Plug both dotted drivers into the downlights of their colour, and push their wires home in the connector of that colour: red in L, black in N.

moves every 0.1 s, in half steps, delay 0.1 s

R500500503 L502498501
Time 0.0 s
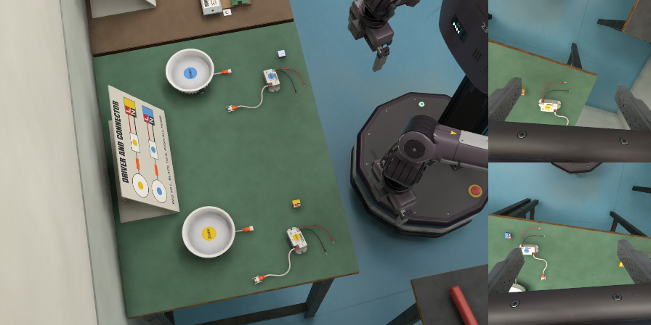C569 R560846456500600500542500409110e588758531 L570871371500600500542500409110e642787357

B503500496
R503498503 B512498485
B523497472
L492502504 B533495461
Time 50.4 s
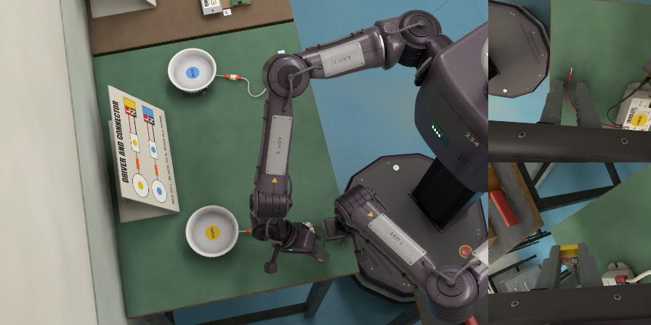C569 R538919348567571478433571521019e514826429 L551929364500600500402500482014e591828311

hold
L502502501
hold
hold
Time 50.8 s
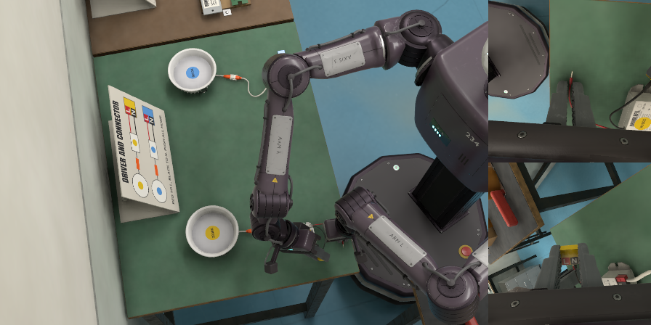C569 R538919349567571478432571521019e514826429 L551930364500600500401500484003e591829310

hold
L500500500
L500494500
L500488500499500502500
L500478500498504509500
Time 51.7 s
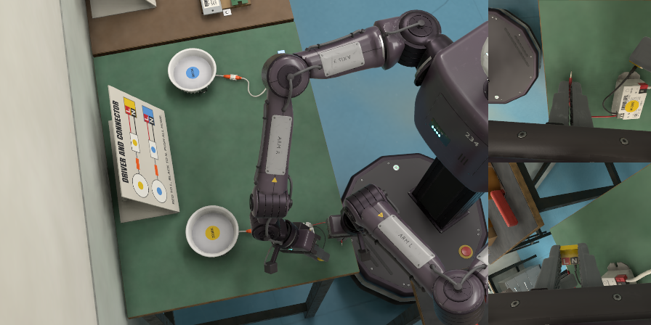C569 R538919349567571478433571521019e514826429 L550925363485599499401485493002e594826307

R511504506 L487484497503528547500
R509506508 L486484499506528546500
R509506508 L487486500509528546500
R508502506 L488486498511526543500
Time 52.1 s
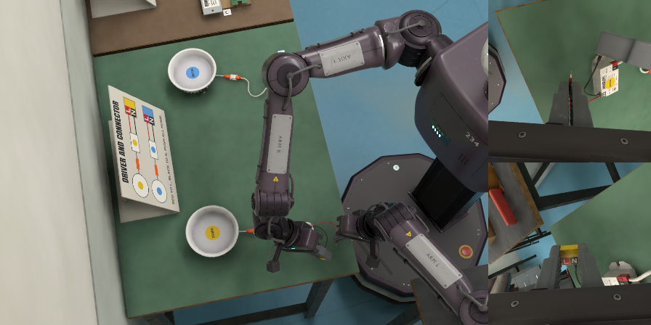C569 R539920350567571478433571521019e513827430 L547922363452587507414451513002e607825296

R506500502 L488486495511522537500e586534459
R503500503 L491490492505514525500e563534474
L495494493501506511500e535526490
hold
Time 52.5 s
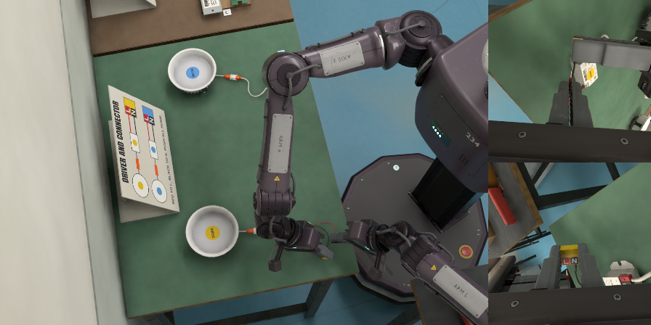C569 R540921350567571478432571521019e513827431 L544920361433571521432430522002e624831288

L500500503502500501500
hold
hold
hold
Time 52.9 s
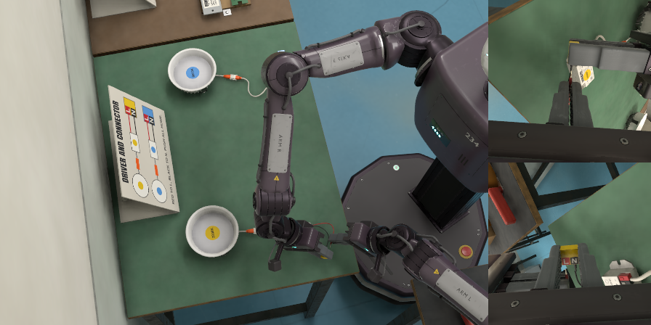C569 R540921350567571478433571521019e513828431 L544919361432570522433429522002e626833287

hold
hold
L500500500
R503498505
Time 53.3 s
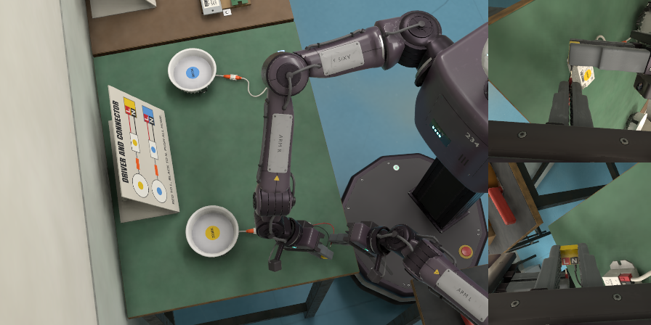C569 R540921350567571478432571521019e513828431 L544919361432570522433429522002e626833287

L500500497
R502498507 L498500496
R504498508 L498500496
R504498508 L498498496
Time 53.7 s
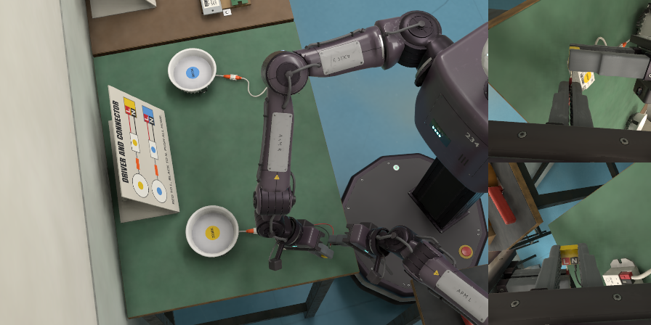C569 R541921351567571478432571521019e513827432 L543920360432570522433429522002e626833287

R504498508 L501500493
R504498511 L498500490
R505500512 L497502487
R506500515 L497502485
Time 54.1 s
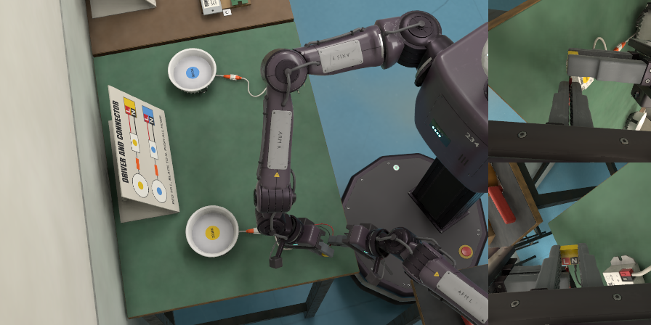C569 R541921352567571477432571521019e513827433 L543919360432570523434428522002e627833287

R507500516 L497502482
R506498518 L495502481
R506498515 L496502483
R506500515
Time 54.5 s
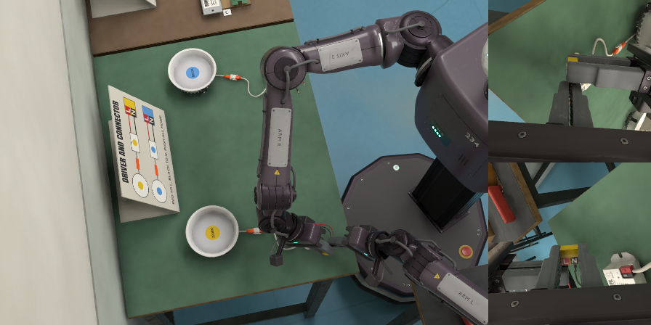C569 R541921353566571477432570521019e512827435 L543919359432570524434428522002e628833286

R505500512 L496502483
R505500509 L496502486
R503500505 L499502492
R502500501 L501502498
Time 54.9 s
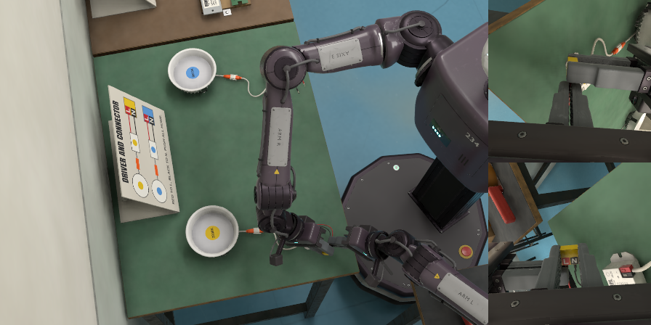C569 R541921353566571477432570521019e512827434 L543919359433570524434428522002e628833286

R501500498 L502502501
R500498497 L503500505
R500498497 L504500508
hold
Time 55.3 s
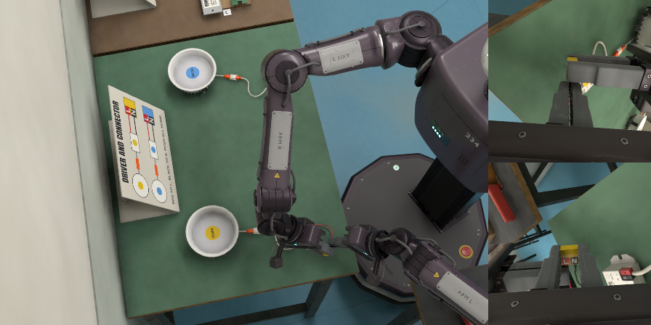C569 R541921352567571479433571521019e513827432 L543920359432570521433429522002e627833287

hold
R500496500 L502498504
R500496503 L502498501501502498512
hold
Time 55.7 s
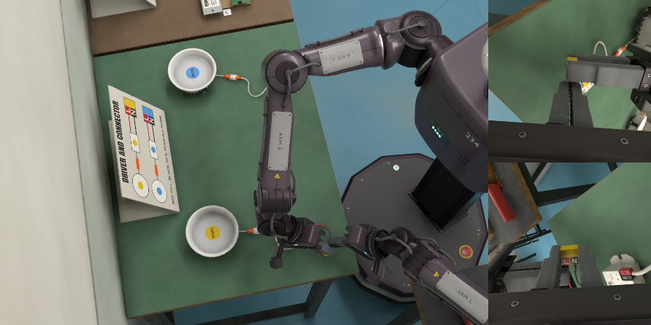C569 R541921352567571479432571521019e513827432 L543920359432570521433429522002e627833287

hold
hold
hold
hold
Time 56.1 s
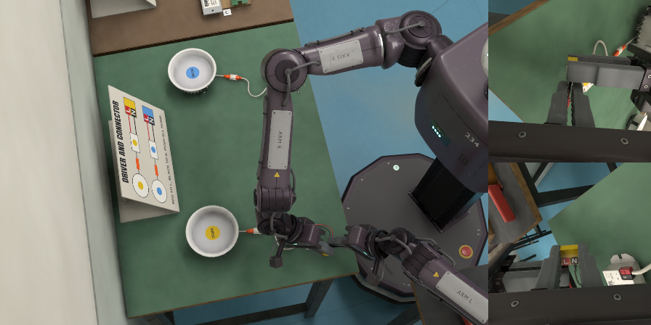C569 R541921352567571478432571521019e513827433 L543920359432570522433429522005e627833287

L502498501
L509492502
L517484501e521500494
R502502501504498511500 L529478487497498495500e537498489
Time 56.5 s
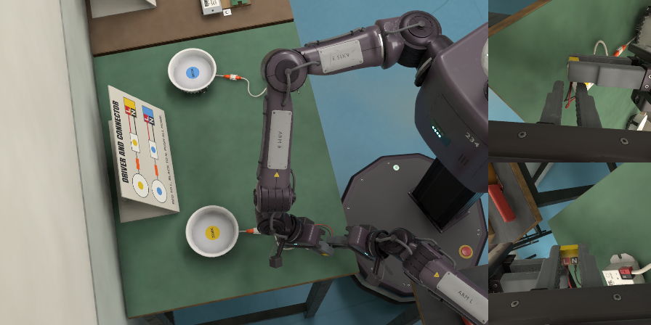C569 R541921352567571478433571521019e513827433 L543920359433571522433429522014e628833286

R503506500507494524500 L540476468496496486500e542480490
R504508495511488537500 L547480443493494474500e535460490
R502512494513486550500 L551482420490490465500e528446497
R499512494514486555500 L552482408489488460500e520446498
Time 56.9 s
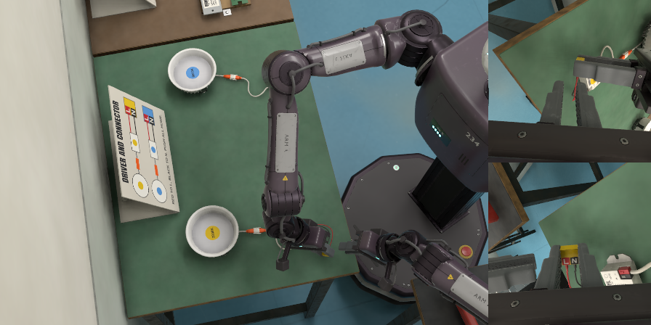C569 R541922352559579483424561521019e514822428 L550915354438576519427435522014e637829284

R498514496513486557500 L555482408490488458500e517452501
R499514494510486554500 L554482410490486458500e514456501
R500514497508486550500 L551484413492488460500e505466504
R498512499505490535500 L540486429493490468500
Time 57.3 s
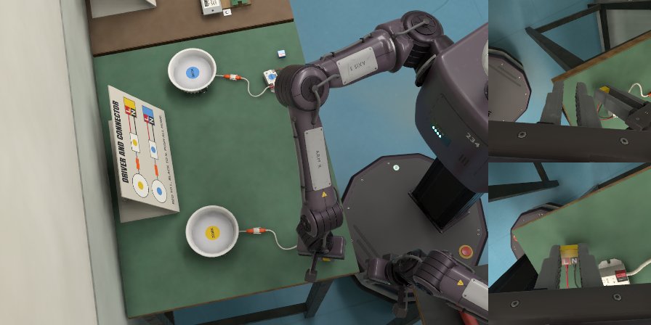C569 R541926350517598497403518515019e522813414 L563911331465593507408464518014e642818284

R502514501502496517500 L529490452495492475500
R500514503499498507500e502518491 L516494477
R500510503499500502513e496522499
R500504503500500500500e497512500 L500498503498500499500
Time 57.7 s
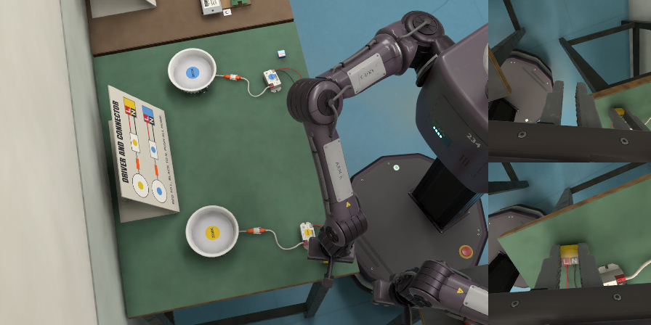C569 R541929349500600500400500510019e527812407 L570909319482598503403481513014e643815284

hold
hold
hold
hold
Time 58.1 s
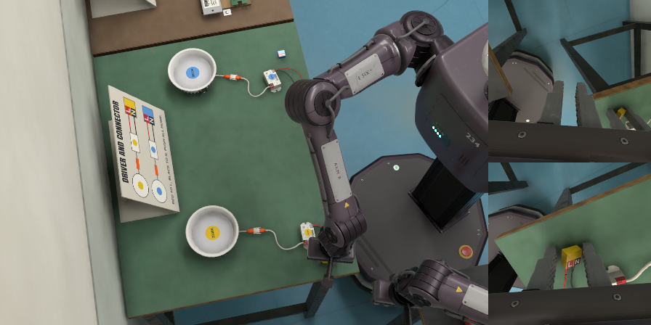C569 R541930349500600500400500510032e526814407 L570909319482598502403482514014e643814285

R500498503
R500488503 L499500507
R502476504500502500500 L496500515
R500468510500508500500 L492498525500498497500
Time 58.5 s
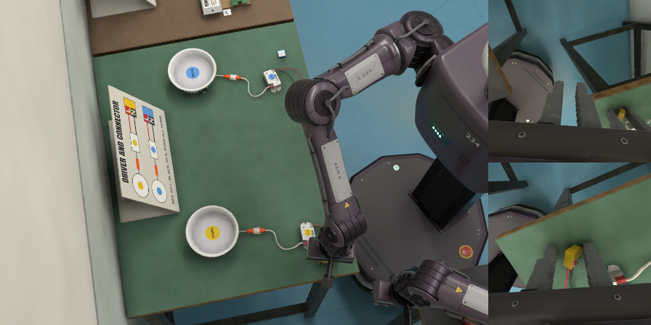C569 R541929349500600500400500510032e526813407 L570909320482598502403482514014e642814285

R494464516500518500500 L488498534
R490472528498538499500 L483498543498498496500
R485482540500554500500 L483498548498496496500
R485486547500562500500 L481498552499496494500e439490517
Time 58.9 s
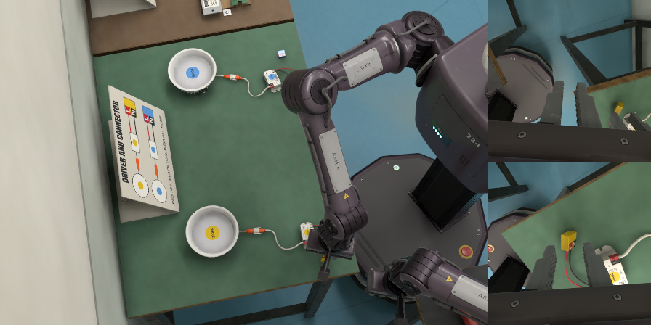C569 R540922353500600500403500526032e523810413 L567909326484599502402484512014e634814286

R485486547500564500500 L482498550501496496500e441488521
R486486545500564500500 L482498550500496497500e443496523
R486488545500564500500 L482498550498496496500
R485488547500564500500 L482498550499496494500
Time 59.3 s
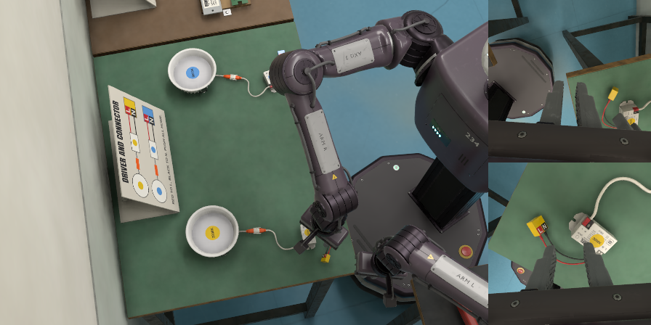C569 R536920361500600500423500564032e518811423 L563909336487599501401487509014e621812290

R483488548501564498503 L482500550501496496500
R483490546500564500500 L482502550500496497500
R484492544500564500500e490506544 L482502550498498496500
R486496545500564500500e492504545 L482502550499498494500
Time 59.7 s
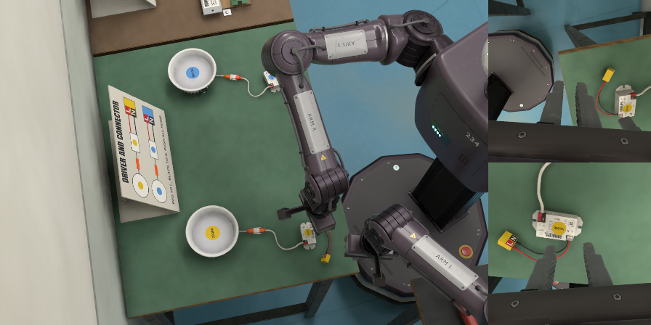C569 R532917372500600499469501595035e513813436 L558909348491600501401491506014e609813296

R486498545500564500500e492510548 L483502548501496496500
R486500545501564498500e493512546 L483502548500496497500
R486498545501564498500e496510546 L483502548500496497500
R484498544500564500500 L483504548501496496500
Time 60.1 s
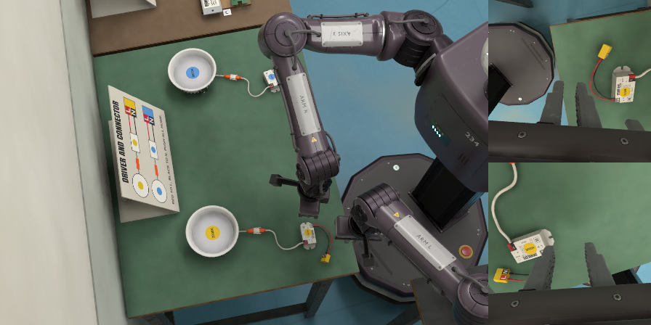C569 R528917383500600499518501598035e512814447 L554910359495600500400495504014e598814304

R486500545500564500500 L485504547501496496500e463504542
R486500545502564501500 L487502541500498497500e468490541
R486498543502560501500 L488500534500498497500e474482541
R492498532500548500500 L492500525e483490527
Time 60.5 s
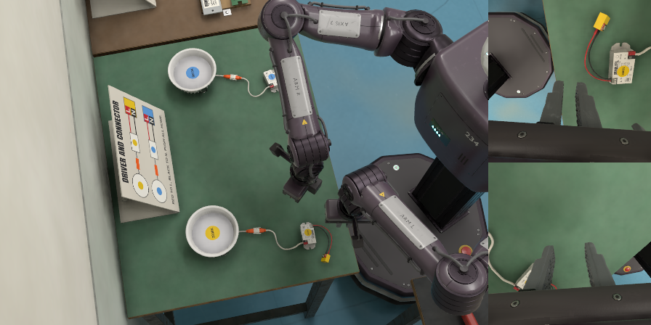C569 R524917393500600499563500577035e512816458 L550911369498600500400498501014e590814314

R495498522500534500500 L497500513e490498515
R497498510500518500500 L501500506500500500500
hold
hold
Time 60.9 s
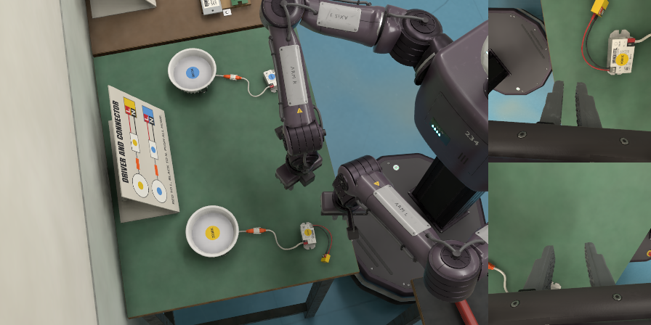C569 R522917398500600499582501557035e512817465 L548911373499600500400499500014e587812318

hold
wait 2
R504498498
hold
hold
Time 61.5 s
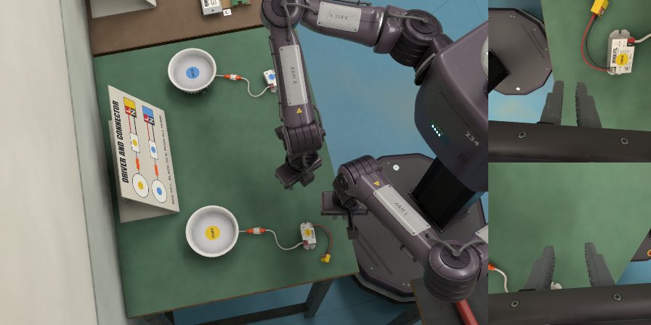C569 R522917398500600499582500557035e512817465 L548911373499600500400499500014e587812318

hold
B499498498
B498490490
B496479478
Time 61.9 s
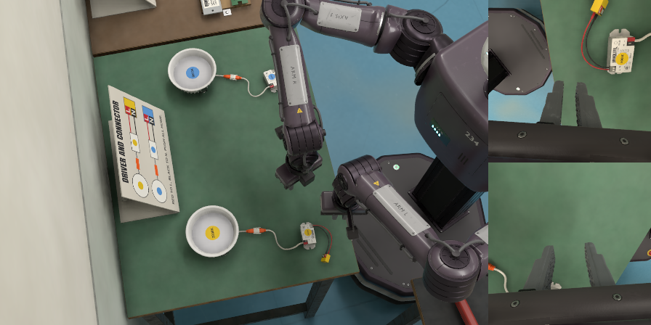C569 R522917398500600499582500557035e512817465 L548911373499600500400499500014e587812318

B493469467
B490461458
B488454451
R503498503500500500500 B487449447
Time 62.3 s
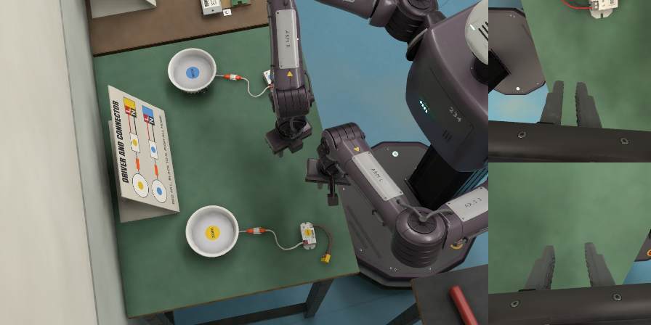C569 R516917426500600499588500547035e513817489 L538911398499600500401499512014e574812335

B487447444
B487448444
B487450446
B488454450
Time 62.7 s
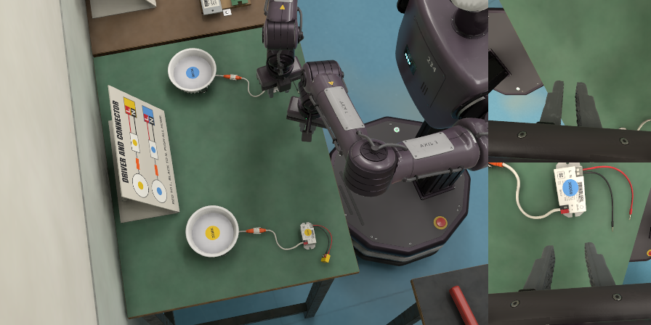C569 R512917469500600499595500532035e520817530 L529911438499600500404499529014e553812369

B490460457
B492468466
B495478477
B498489488
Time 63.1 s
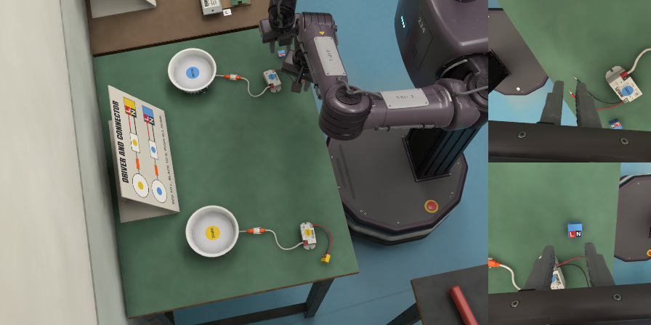C569 R514917500500600499598500520035e530817562 L528911467499600500408499540014e542812397

hold
hold
hold
hold
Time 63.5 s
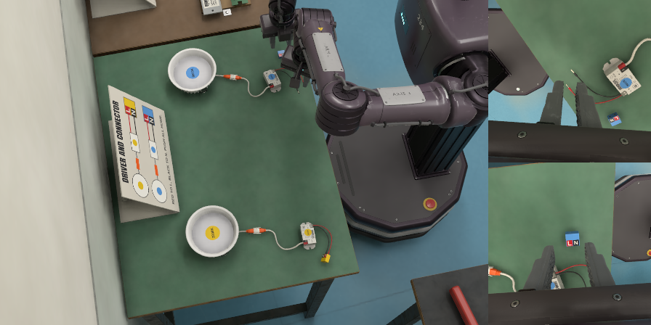C569 R514916501500600500598500519035e532817566 L527911468499600500409499541014e541812401

hold
hold
hold
hold
